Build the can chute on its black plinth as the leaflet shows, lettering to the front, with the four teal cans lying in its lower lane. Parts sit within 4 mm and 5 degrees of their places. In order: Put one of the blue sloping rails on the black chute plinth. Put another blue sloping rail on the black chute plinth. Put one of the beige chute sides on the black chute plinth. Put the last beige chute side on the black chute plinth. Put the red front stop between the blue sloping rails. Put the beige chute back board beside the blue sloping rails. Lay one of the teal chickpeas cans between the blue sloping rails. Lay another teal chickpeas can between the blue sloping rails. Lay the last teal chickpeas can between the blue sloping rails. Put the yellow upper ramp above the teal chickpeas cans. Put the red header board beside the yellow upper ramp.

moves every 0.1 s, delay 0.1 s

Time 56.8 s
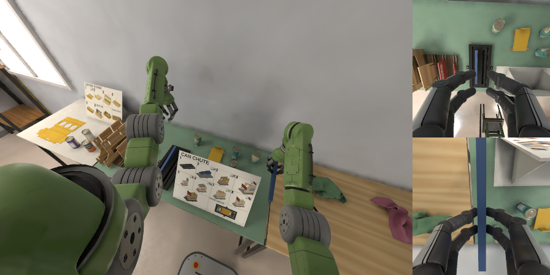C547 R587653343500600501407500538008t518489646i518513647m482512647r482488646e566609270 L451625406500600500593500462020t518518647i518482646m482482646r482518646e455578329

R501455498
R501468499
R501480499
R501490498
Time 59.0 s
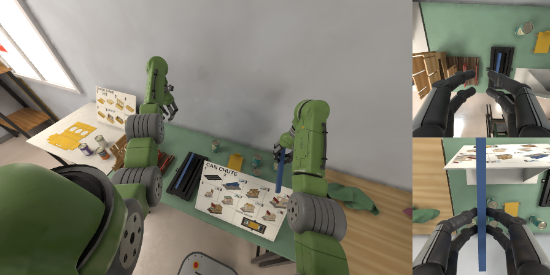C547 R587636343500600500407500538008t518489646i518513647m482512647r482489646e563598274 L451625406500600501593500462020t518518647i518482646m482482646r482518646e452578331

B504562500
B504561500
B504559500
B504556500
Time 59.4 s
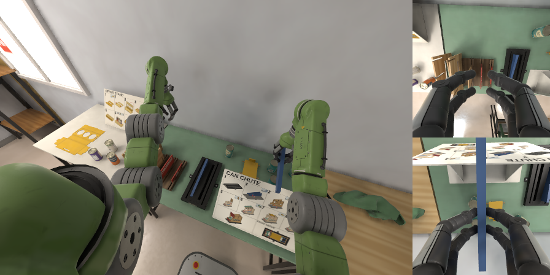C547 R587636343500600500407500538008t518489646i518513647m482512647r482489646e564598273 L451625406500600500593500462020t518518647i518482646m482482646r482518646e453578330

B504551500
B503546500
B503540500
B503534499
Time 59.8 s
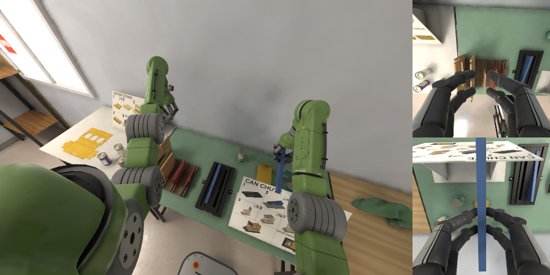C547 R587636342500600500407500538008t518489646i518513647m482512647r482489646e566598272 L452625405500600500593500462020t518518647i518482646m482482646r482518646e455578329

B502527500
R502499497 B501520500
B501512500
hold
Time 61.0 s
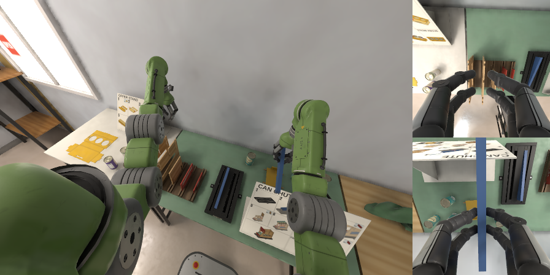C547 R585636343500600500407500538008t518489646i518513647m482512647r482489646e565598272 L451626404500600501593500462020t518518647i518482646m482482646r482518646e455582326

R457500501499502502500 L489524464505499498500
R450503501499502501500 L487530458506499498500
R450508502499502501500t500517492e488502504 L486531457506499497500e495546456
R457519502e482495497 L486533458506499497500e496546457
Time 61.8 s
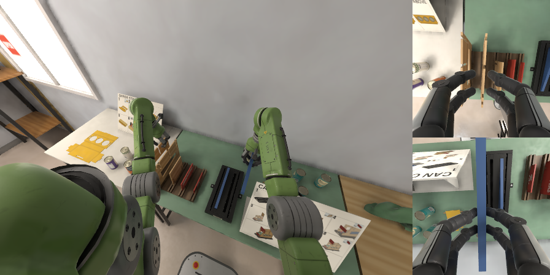C547 R553651346499600497409500540008t518489647i518513647m482512647r482489646e552601270 L441651376507598518593500464020t518518647i518482646m482482646r482518646e452616291

R481551498504499499500 L498526491
R482551498503499499500 L500519497
R483552498503499499500 L500513499
R484552497504499499500
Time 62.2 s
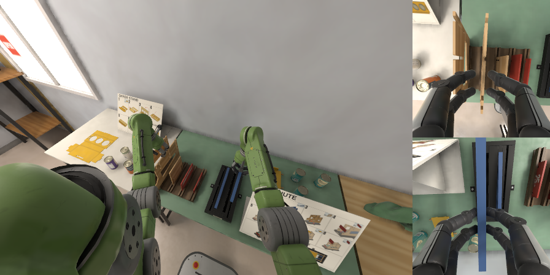C547 R545672346501600501408501539008t518489647i518513647m482512647r482489646e548613268 L440662373507598519593500464020t518518647i518482646m482482646r482518646e452620288

R485551497
R488546497503499500500
R492540498503499500500 L501499498
R496530498
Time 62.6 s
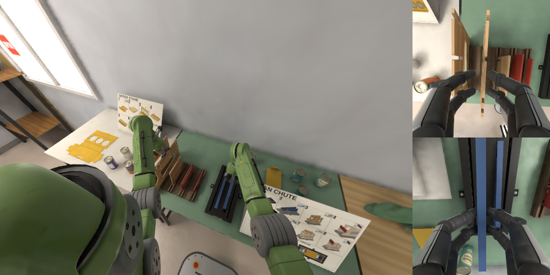C547 R539692346503600504408501538008t518489647i518513647m482512647r482489646e545621266 L440662373507598519593500464020t518518647i518482646m482482646r482518646e452621288

R499521499
R501512499501500500500
R502507498
R501503498
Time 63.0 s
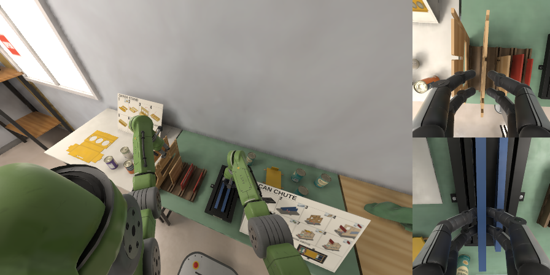C547 R538701346503600505407501538008t518489647i518513647m482512647r482489646e545623267 L440663373507598519593500464020t518518647i518482646m482482646r482518646e452621288

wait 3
R501499499
hold
L501499499
hold
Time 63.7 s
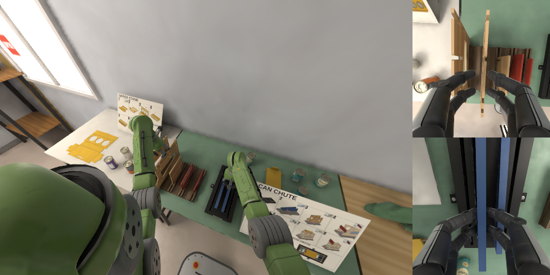C547 R538701346503600506407500538008t518489647i518513647m482512647r482489646e545623267 L440663373507598519593500464020t518518647i518482646m482482646r482518646e452621288

L501499499
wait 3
R502498499501500500500
R503498499
R503501499501500500500
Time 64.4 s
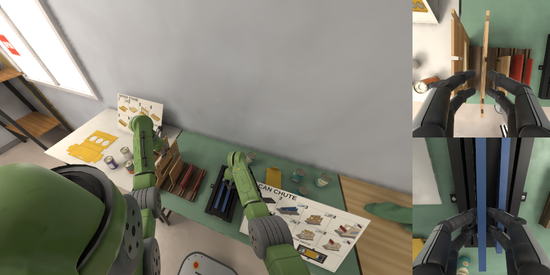C547 R539701346503600507407500538008t518489647i518513647m482512647r482489646e545623266 L440663373507598519593500464020t518518647i518482646m482482646r482518646e452621288

R502503500
R501504500
R501504500
R503503501
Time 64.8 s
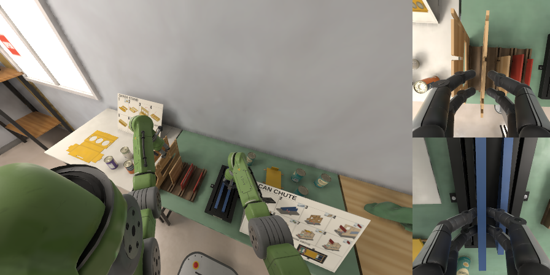C547 R539703346503600507407500538008t518489646i518513646m482512647r482489646e545623267 L440663373507598519593500464020t518518647i518482646m482482646r482518646e452621288

R504502502
R505501502
R506500502
R506499503
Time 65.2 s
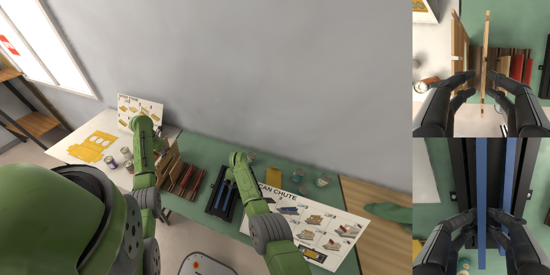C547 R541704348503600506407500538008t518489646i518513646m482512647r482488646e546622269 L440663373507598519593500464020t518518647i518482646m482482646r482518646e452621288

R505500501
R502500499
R500500497
R498501495
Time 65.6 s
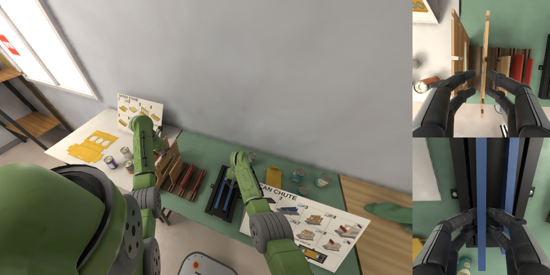C547 R542704348503600507407500538008t518489646i518513646m482512646r482488646e546623269 L440663373507598519593500464020t518518647i518482646m482482646r482518646e452621288

R497502494
R497501493
R498500494500499500500
R498500494499499500500
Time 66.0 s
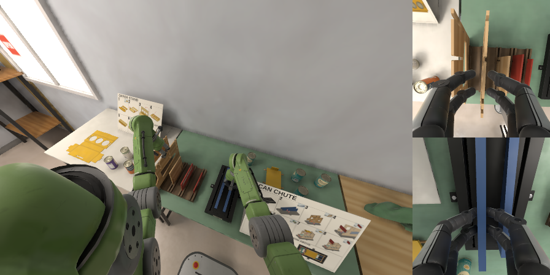C547 R540705346503600507407500537008t518489647i518513646m482512646r482489646e546624267 L440663373507598519593500464020t518518647i518482646m482482646r482518646e452620288

R497501493498500501500r500526485
R497503492
R498505491497500501500
R498506491496500501500
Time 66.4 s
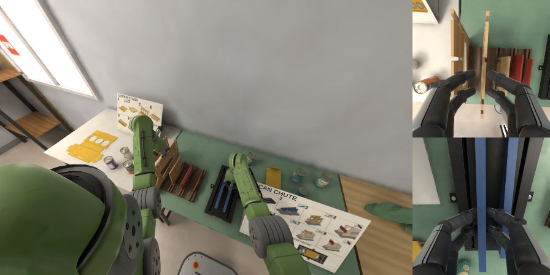C547 R540705346502600506407500537008t518489647i518513646m482512646r482489646e545624266 L440663373507598519593500464020t518518647i518482646m482482646r482518646e452620287

R498507492496500502500
R498508492496500502500
R499509492
R499508492
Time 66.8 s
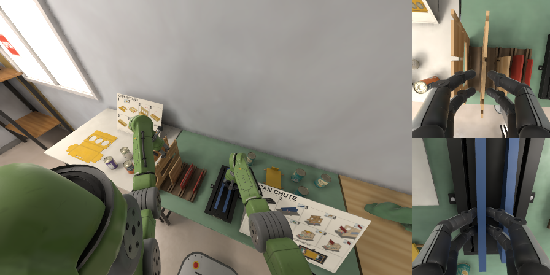C547 R540707346501600503407500537008t518489647i518513646m482512646r482489646e546622270 L440663373507598519593500464020t518518647i518482646m482482646r482518646e452620287

R499507493
hold
R499504492
hold
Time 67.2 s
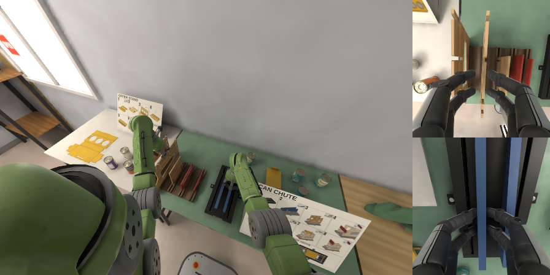C547 R540708346501600502407500537008t518489647i518513646m482512647r482489646e546622271 L440663373507598519593500464020t518518647i518482646m482482646r482518646e452620287

hold
R498503492 L502504497501501500500
L504511495
L504519495500501500500
L502522496500501500500t500497500i500502500m500502500r500498500
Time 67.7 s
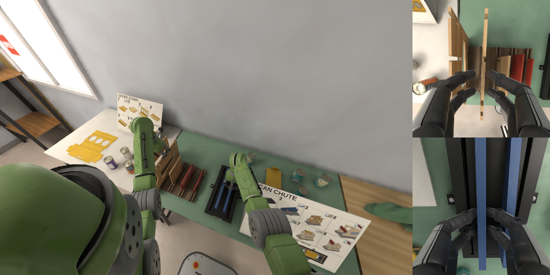C547 R540708346501600502407500537008t518489647i518513646m482512647r482489646e546622271 L441666372508598519593500463020t518518647i518482646m482482646r482518646e452623286

L501519497t500495500i500505500m500505500r500495500
L500512498t500495500
L500504498t500495500i500505500m500505500r500495500
Lt500495500i500505500m500505500r500495500
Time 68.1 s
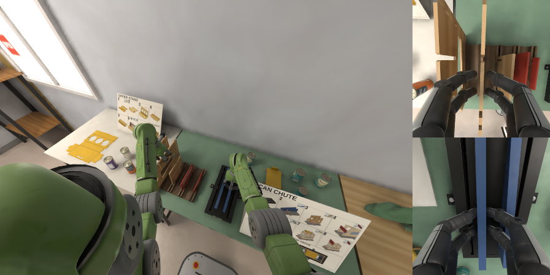C547 R540708346501600502407500537008t518489647i518513646m482512647r482489646e546622271 L441673372508598519593500463012t518514647i518486646m482486646r482514646e452625285

Lt500495500i500505500m500505500r500495500
Lt500495500i500505500m500505500r500495500
L501499498t500499500i500505500m500505500r500495500
Lt500497498i500505498m500505498r500496498
